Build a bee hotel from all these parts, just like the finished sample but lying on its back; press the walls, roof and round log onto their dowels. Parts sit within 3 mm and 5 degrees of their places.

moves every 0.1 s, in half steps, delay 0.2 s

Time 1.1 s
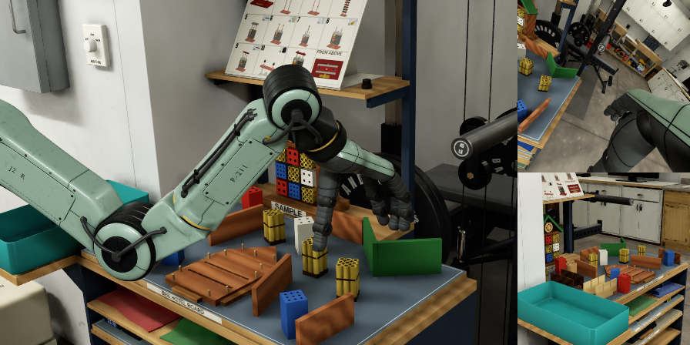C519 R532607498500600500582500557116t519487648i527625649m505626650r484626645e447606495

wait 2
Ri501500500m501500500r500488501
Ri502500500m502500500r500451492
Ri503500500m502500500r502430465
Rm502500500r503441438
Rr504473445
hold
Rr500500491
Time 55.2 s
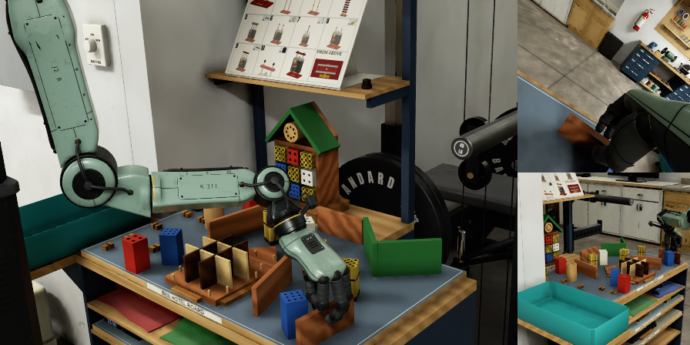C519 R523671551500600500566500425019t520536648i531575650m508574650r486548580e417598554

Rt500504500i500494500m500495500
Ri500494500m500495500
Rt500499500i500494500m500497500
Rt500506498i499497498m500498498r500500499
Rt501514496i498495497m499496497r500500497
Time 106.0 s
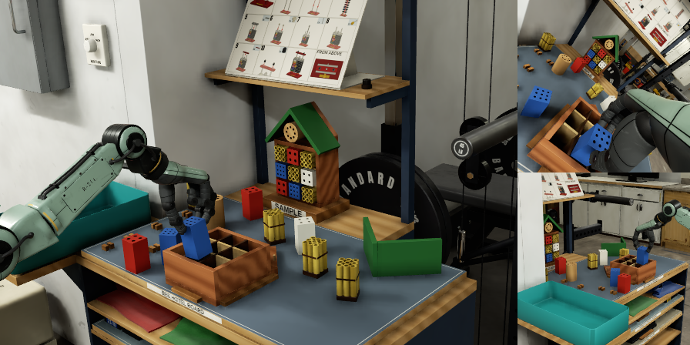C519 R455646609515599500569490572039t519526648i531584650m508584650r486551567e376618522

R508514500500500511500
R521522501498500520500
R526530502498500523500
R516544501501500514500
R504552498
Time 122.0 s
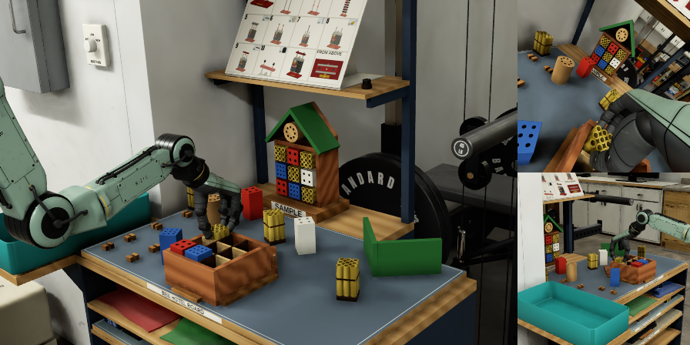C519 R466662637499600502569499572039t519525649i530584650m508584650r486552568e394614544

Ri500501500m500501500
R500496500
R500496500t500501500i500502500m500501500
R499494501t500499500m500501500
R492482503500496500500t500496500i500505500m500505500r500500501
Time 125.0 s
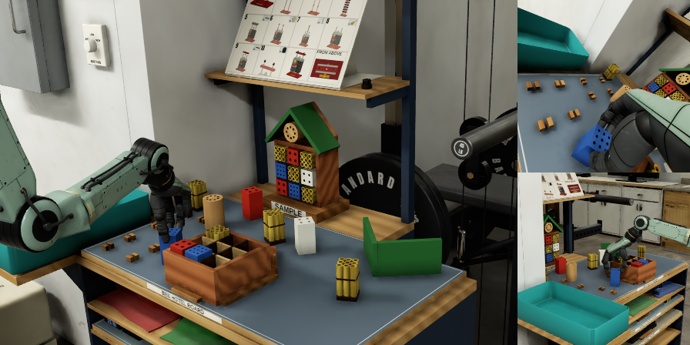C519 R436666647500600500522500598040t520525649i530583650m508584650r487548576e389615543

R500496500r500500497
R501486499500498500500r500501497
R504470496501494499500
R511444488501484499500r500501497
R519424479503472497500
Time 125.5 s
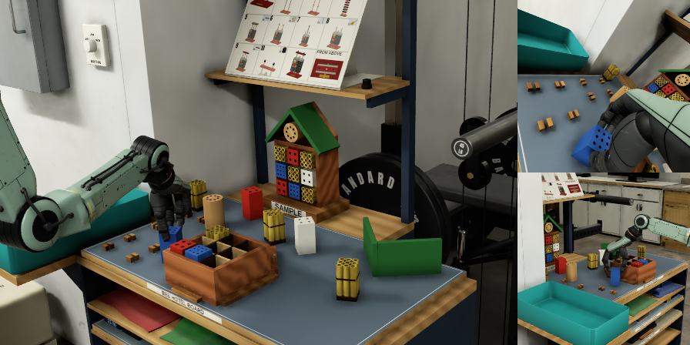C519 R436663646501600500520499598040t520525649i530583650m508583650r487549571e389615543

R528420469504460496500r500501498
R535426462504450496500
R539442457504444496500r500502499
R539458457506444497500
R539474457504444498500
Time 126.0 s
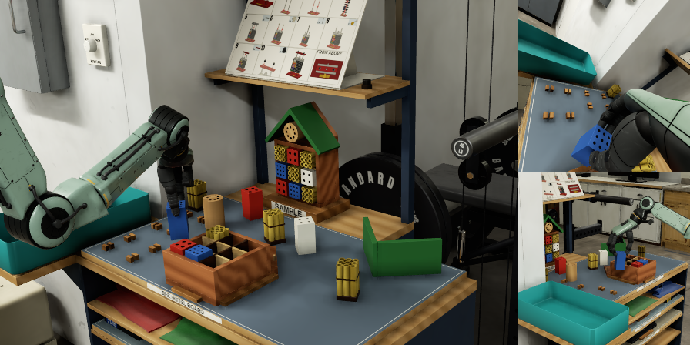C519 R443644639504600505485495599040t520525649i530583650m508583650r487550569e395613544

R539482457504444498500
R537492460506448500500
R534500466506454500500
R526504475504466501500
R515504484501480501500
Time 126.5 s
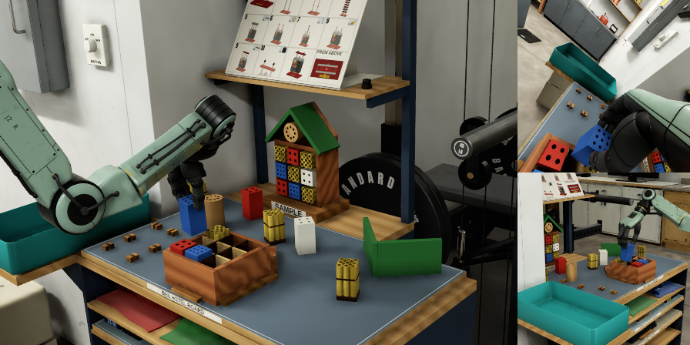C519 R454639627502599514435490575040t520525649i530583650m508583650r487552568e411607549

R507504493500490500500
hold
hold
R499518499499500499500
R499534499
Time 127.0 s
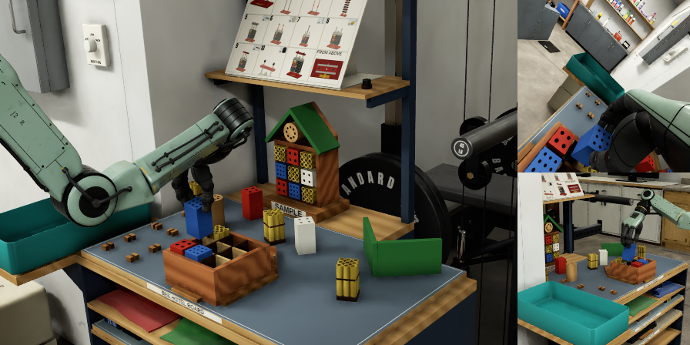C519 R456640625500599516428489568040t520525649i530583650m508583650r487552568e414606550

R497526494
R498508490
R500506494497502497500
R500512506491502498500
R499518518482500499500
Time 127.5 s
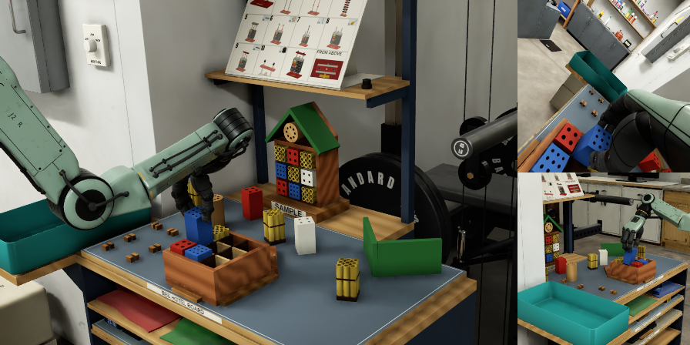C519 R456646624501599515428490569040t520525649i530583650m508583650r487552568e413607548

R500526527476500500500
R501542520483500501500
R500552506
R500550497
R500540497
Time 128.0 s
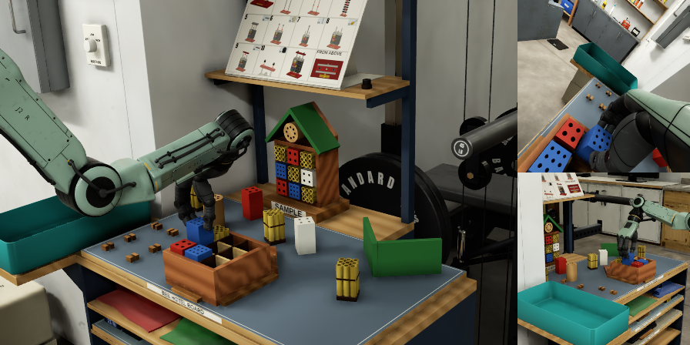C519 R456654628501600500428501569040t520525649i530583650m508583650r487552568e416603555

R500522500
hold
hold
hold
Rt501512498i500494499m500494498
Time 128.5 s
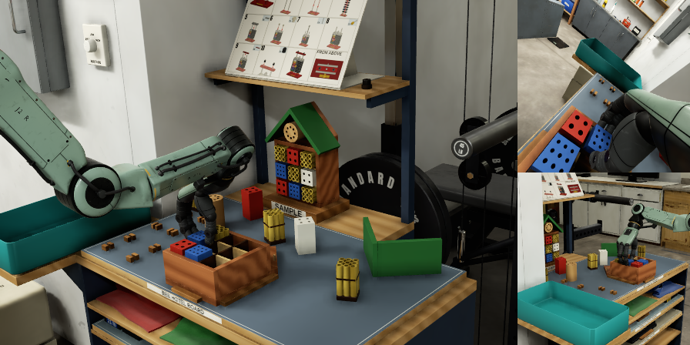C519 R456662628501600500428500570040t520525649i530583650m508583650r487552568e415604555

R500498500t500504500i500498500m500498500
R500496500t500499500i500501500m500501500
R500496500
R500496500i500501500m500501500
R500494500t500499500i500501500m500501500
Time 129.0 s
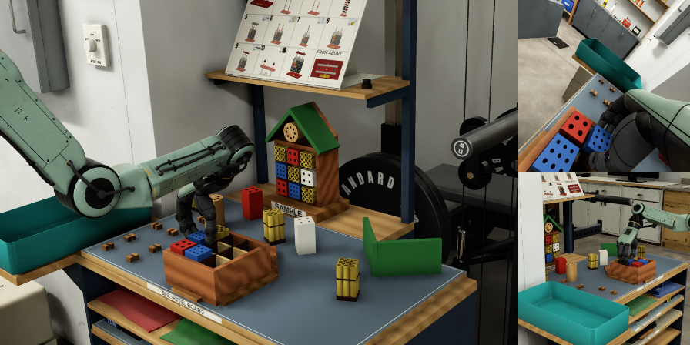C519 R456661627501600500428501570042t519523649i531584650m508584650r487552568e415604554

R503486503t500497500i500503500m500503500
R507478510t500494500i500508500m500508500r500499503
R522472529t500492500i500510500m500511500r500498507
R536472547t500495500i500508500r500497508
R543482556t500499500r500498507
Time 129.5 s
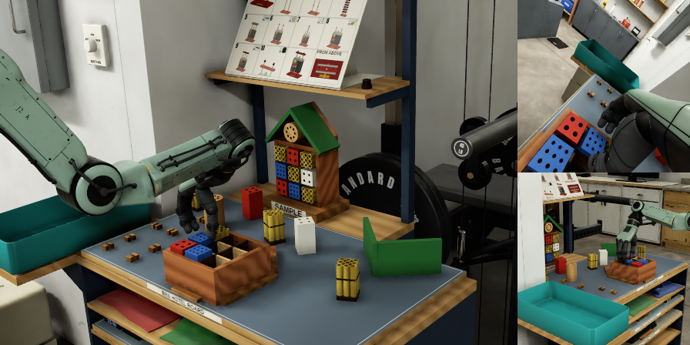C519 R457657629501600500428500570053t519519649i531590650m508590650r487551570e416603555

R543494556r500499505
R532498543
R518498525
R507498510
hold
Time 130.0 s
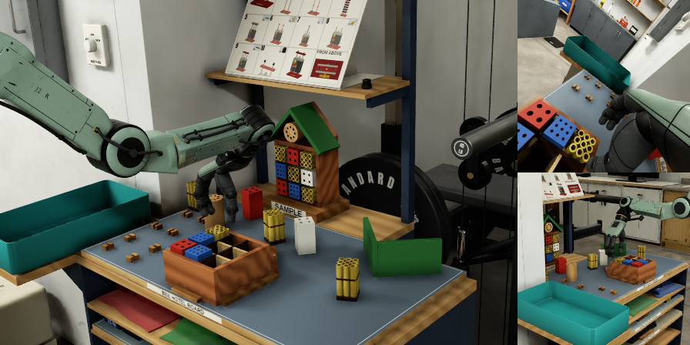C519 R467654642500600500428500569061t519516649i531596650m508597650r487548579e428589568

hold
B503500502
B513500510
R501502501 B526500520
R502506507 B537501529
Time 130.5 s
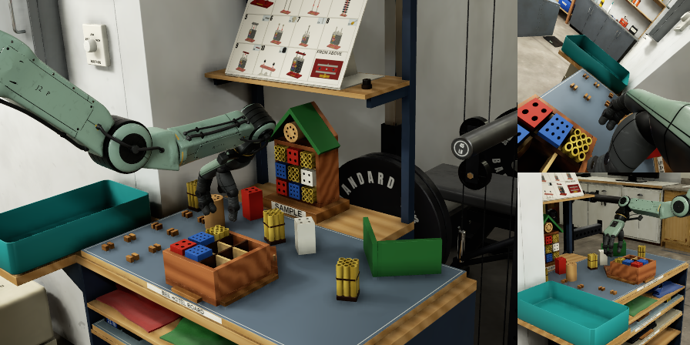C519 R468653644501600501428500569061t519516649i531596650m508597650r487548579e429588569

B545501536
B550502538
B550502539
B546502536
B540501530
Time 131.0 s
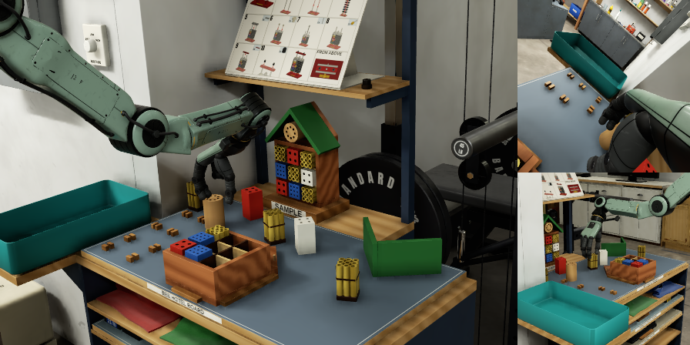C519 R463654676501600501419500559061t519516649i531596650m508597650r487548579e434588594

B530501522
B516500513
R500496494
hold
hold
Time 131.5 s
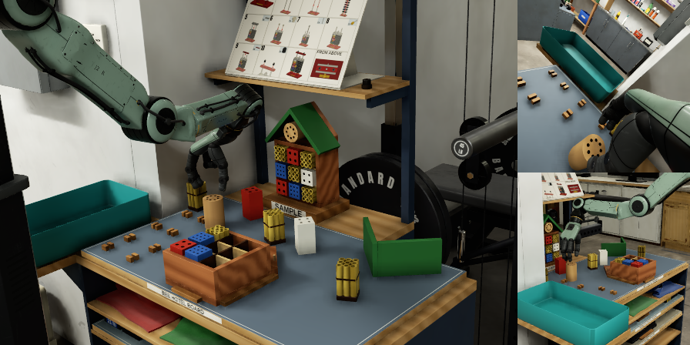C519 R457655698501600500415501552061t519516649i531596650m508597650r487548579e435588616

hold
hold
R504502504500510500500
R510498504500522500500
R519500509500540500500
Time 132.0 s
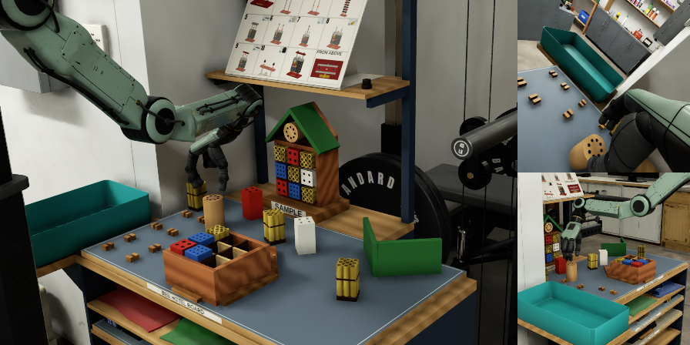C519 R458654698501600500416501555061t519516649i531596650m508597650r487548579e435588615

R528504517500558500500
R532508521500568500500
R534506523500570500500
R532504521501572499500
R533504520501572499500
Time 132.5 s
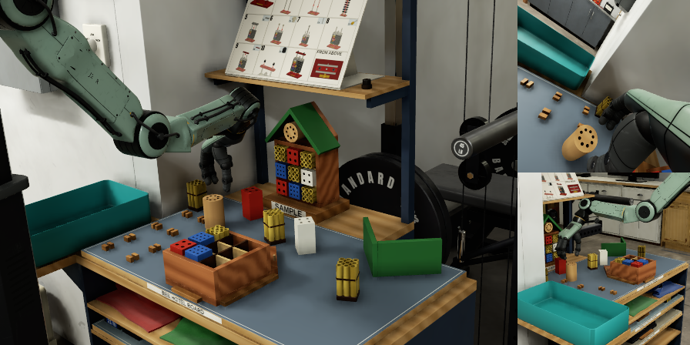C519 R464655701500600499451501587061t519516649i531596650m508597650r487548579e432594610

R532506521501570499500
R532506521501568499500
R529506519501564499500
R528502520501560496500
R526502519501558496500
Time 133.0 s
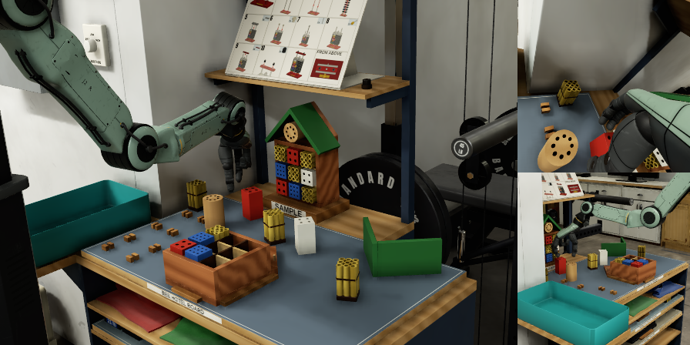C519 R473657707499600499516501599061t519516649i531596650m508597650r487548579e426599606

R526502519501556499500
R526504519501556499500
R526508519500556497500
R525510517500554497500
R520510513500546497500
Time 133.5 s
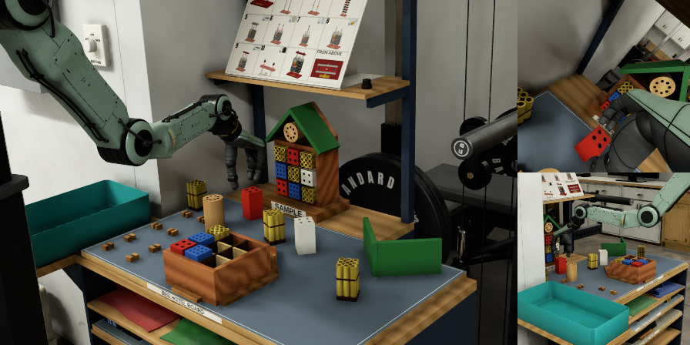C519 R481658712499600500566501575061t519516649i531596650m508597650r487548579e423598610

R513512509499532499500
R509510505499518499500
R503504503
R499500501501502499500
hold
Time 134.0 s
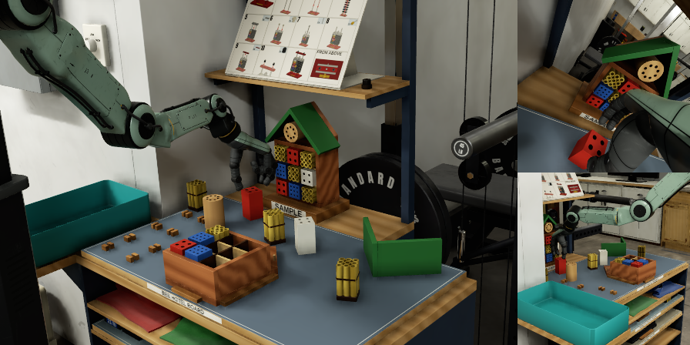C519 R485661715499600500586501551061t519516649i531596650m508597650r487548579e424591619

hold
R500516500t500504500i500496500m500496500
R500532497t500505500i500495500m500494500
R500530497t500505500i500495500
R500518500500500500500t500504500i500495500m500494500
